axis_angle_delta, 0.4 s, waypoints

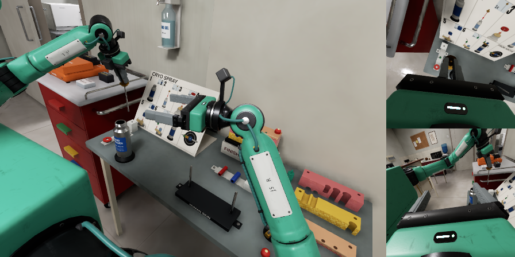R 433 -57 362, -11 99 -7, 99 10 -3, 110. L 652 298 295, 38 2 -93, 5 -100 0, 11. Base. Camera 49 -330 591, 76 37 -53, 47 -88 7

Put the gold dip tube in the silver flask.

right position: 0.1 0.0 0.0
left position: -10.4 -7.5 5.8; rotation: 0.00 0.09 -1.00 7.1; gripper: 0.8
base: 0.0 0.0 0.0
